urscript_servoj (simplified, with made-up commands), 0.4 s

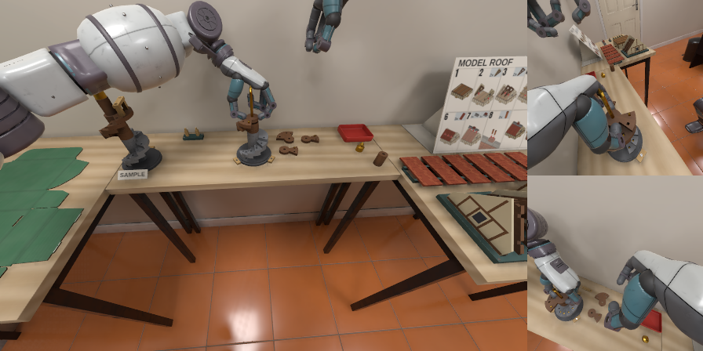R joints 150 49 -94 98 -85 74 -124, 790 -164 304, -16 26 -95, 99 2 -16, 26, tips 24 26 134, 25 90 136, 9 55 93. L joints 126 30 -83 79 125 -79 -37, 760 -4 139, -30 0 -95, 1 100 0, 18, tips 25 -31 134, 26 -84 136, 9 -56 81. Torso joints 283. Base. Camera 257 -5 431, 68 -4 -73, -6 -100 0
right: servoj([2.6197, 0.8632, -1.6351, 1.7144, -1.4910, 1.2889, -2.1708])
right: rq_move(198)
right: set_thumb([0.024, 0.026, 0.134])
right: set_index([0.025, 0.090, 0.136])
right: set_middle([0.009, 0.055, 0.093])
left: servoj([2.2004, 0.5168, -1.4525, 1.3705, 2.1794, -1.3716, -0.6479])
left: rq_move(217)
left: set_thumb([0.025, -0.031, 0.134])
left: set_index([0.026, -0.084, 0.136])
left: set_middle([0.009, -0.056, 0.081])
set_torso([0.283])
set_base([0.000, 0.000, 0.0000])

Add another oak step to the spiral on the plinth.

right: rq_move(197)
right: set_thumb([0.024, 0.025, 0.134])
right: set_index([0.024, 0.090, 0.136])
left: servoj([2.1926, 0.5173, -1.4523, 1.3714, 2.1734, -1.3662, -0.6515])
left: rq_move(214)
left: set_thumb([0.025, -0.030, 0.133])
left: set_index([0.026, -0.085, 0.135])
